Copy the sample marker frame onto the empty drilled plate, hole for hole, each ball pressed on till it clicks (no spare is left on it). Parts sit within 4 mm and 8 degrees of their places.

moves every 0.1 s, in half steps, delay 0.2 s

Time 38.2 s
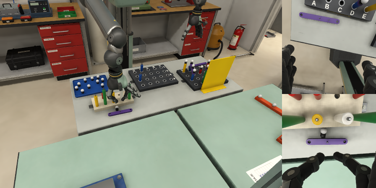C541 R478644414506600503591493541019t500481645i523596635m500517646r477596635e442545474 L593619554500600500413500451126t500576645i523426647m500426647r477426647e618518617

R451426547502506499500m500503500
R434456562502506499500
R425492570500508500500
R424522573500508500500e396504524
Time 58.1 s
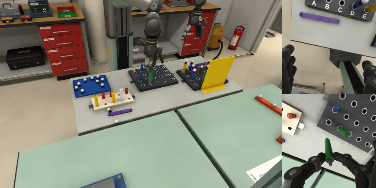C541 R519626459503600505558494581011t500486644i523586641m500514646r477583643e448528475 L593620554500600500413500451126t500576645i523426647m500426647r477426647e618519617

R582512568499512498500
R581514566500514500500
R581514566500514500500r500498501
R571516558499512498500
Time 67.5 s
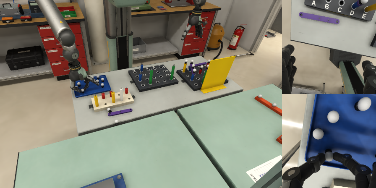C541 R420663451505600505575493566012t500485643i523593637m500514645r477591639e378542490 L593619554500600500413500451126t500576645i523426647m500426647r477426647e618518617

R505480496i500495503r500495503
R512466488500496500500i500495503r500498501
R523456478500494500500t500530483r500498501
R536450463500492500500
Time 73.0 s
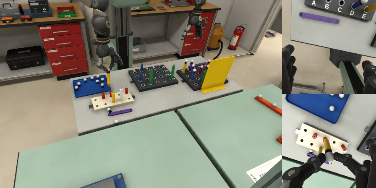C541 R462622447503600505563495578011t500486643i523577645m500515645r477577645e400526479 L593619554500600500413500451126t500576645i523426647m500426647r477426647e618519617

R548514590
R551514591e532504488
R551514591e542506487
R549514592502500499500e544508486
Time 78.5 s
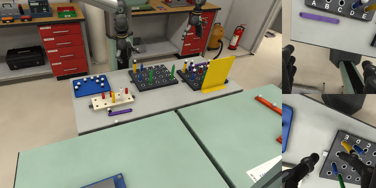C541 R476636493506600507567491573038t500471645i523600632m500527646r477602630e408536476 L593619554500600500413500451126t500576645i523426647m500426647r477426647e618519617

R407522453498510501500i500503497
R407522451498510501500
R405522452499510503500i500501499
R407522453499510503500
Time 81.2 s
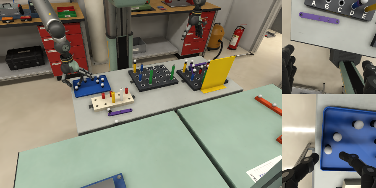C541 R409656457506600503585493553038t500471645i523603629m500527646r477603629e366540501 L593619554500600500413500451126t500576645i523426647m500426647r477426647e618518617

R500512500t500511500m500489500
R501502502t500503499i500499501m500495499
Rt500515494i500495504m500477490r500497503
Rt500501500i500500501m500499500r500500499
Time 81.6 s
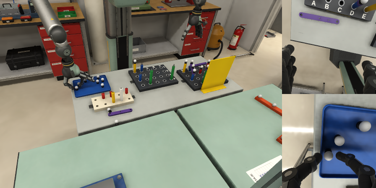C541 R410662457506600504585493553022t500479645i523603629m500519646r477603629e369542499 L593619554500600500413500451126t500576645i523426647m500426647r477426647e618518617

Rt500504499m500495499r500499500
Rt500518492i500498502m500475488r500498502
R500496500t500531483i500494505m500457471r500495504
R503484501t500534479m500454464r500494505
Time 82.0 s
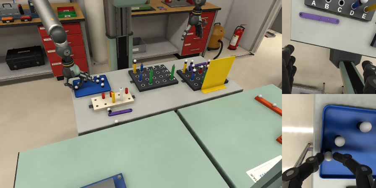C541 R410662458506600503585493553016t500482644i523601630m500515646r477601630e369542499 L593619554500600500413500451126t500576645i523426647m500426647r477426647e618518617

R508472498t500534479i500494505m500454464r500494505
R526462490500496500500t500533480i500493505m500455465r500494505
R548458480501490502500t500532481i500493505m500455466r500493505
R569458468501486502500i500493504
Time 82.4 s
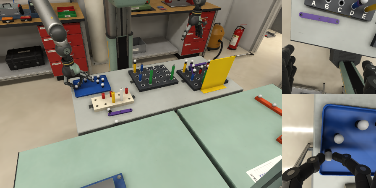C541 R410660457506600503585493553011t500484643i523596635m500513645r477596635e368541500 L593619554500600500413500451126t500576645i523426647m500426647r477426647e618518617

R580462463500484500500i500493504r500495504
R587464460500482500500i500493504r500494503
R588468461500482500500i500493504
R588470461500482500500
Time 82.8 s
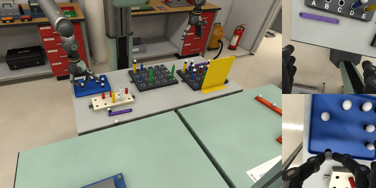C541 R424651450505600504579493561011t500484643i523587640m500513645r477589640e376540493 L593619554500600500413500451126t500576645i523426647m500426647r477426647e618518617

R582472462500482500500i500496502r500495502
R574478466500484500500r500494503
R563486473500484500500
R543496482500486500500
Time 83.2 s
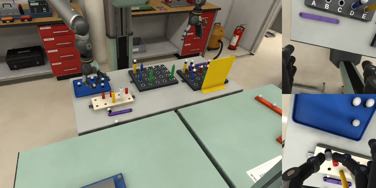C541 R444644440504600505569493572011t500484643i523580644m500513645r477582643e395538481 L593619554500600500413500451126t500576645i523426647m500426647r477426647e618518617

R522502490500488500500i500498500
R507502497
R501500502497498499500
hold
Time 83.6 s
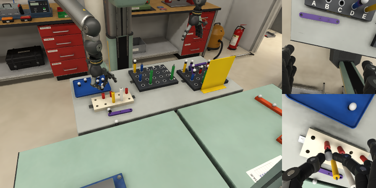C541 R453644436504600506562493578011t500484643i523579645m500513645r477578645e402538478 L593619554500600500413500451126t500576645i523426647m500426647r477426647e618518617

hold
hold
hold
R500508500
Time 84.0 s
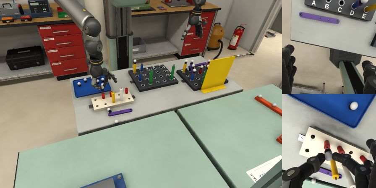C541 R453644436504600505561493579011t500484643i523578645m500513645r477578645e402538478 L593619554500600500413500451126t500576645i523426647m500426647r477426647e618518617

R498516501
R498518501
R498514501
R499514503
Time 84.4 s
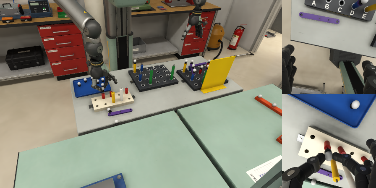C541 R453646436504600505561493579011t500484643i523578645m500513645r477578645e402539478 L593619554500600500413500451126t500576645i523426647m500426647r477426647e618518617

R499514503500500500500
R499508503
hold
hold
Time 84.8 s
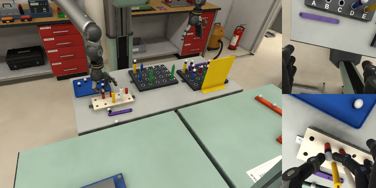C541 R453649436504600505561493579011t500484643i523578645m500513645r477578645e403541478 L593619554500600500413500451126t500576645i523426647m500426647r477426647e618518617

R498510501
R498520501
R497526503
R497530503t500532481i500500501m500454465
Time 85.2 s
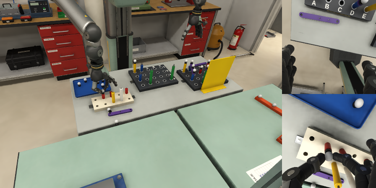C541 R453650436504600505562493579011t500485643i523578645m500513645r477578645e403541478 L593619554500600500413500451126t500576645i523426647m500426647r477426647e618518617

R497530503
R497526503
R495512504
R495498504
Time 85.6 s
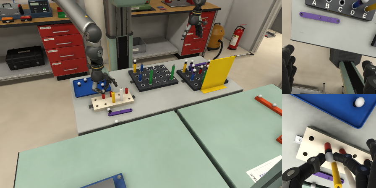C541 R453650436504600505562494579011t500485642i523578645m500514644r477578645e404542477 L593619555500600500413500451126t500576645i523426647m500426647r477426647e618518617

R495488504
R497476503
R499460503
R498454505e496474502
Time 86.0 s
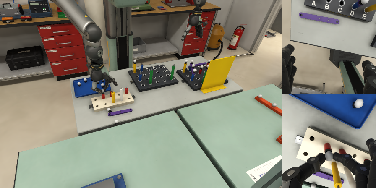C541 R453649436504600506561493579011t500485643i523578645m500514645r477578645e403542478 L593620553500600500413500451126t500576645i523426647m500426647r477426647e618519617

R500468504
hold
hold
hold
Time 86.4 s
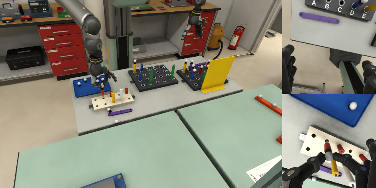C541 R453642436504600505561494579011t500485643i523578645m500514645r477578645e401537478 L593619554500600500413500451126t500576645i523426647m500426647r477426647e618518617

hold
hold
R497498503
hold
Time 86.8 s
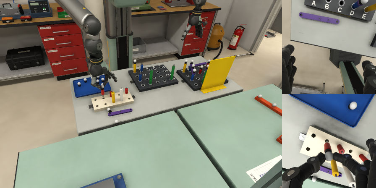C541 R453642436504600505561493579011t500485643i523578645m500514645r477578645e401537478 L593619554500600500413500451126t500576645i523426647m500426647r477426647e618518617

hold
R499486503
R503470507
R515456517
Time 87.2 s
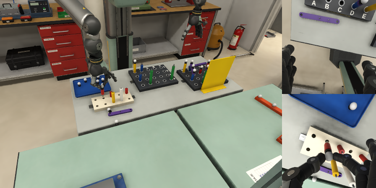C541 R452642436504600505561493579011t500485643i523578645m500514645r477578645e401537478 L593619554500600500413500451126t500576645i523426647m500426647r477426647e618518617

R530450530
R549452548
R564458561
R571470568
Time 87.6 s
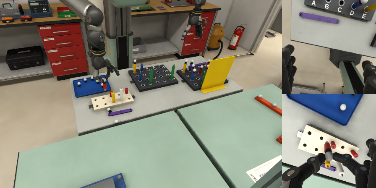C541 R457633440504600505562494579011t500485643i523578646m500514645r477578645e400534479 L593619554500600500413500451126t500576645i523426647m500426647r477426647e618518617

R574480569e536490488
R575488571502500499500e547494487
R573492572e551486487
R574494574e560482487
